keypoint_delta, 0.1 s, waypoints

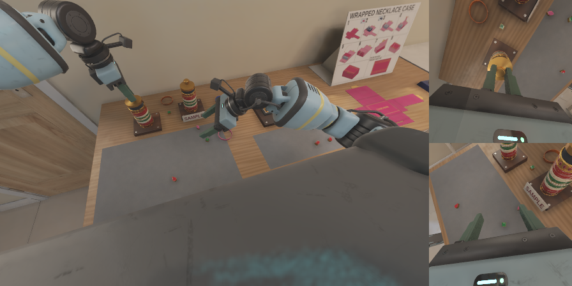R -34 393 318, -71 70 4, 5 -1 100, 78. L -288 332 396, 11 99 8, 52 0 -85, 19. Base. Camera 1330, 0 85 53, 100 0 0

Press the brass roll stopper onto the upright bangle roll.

R500500500 L500514500490499516510499484 B500500500
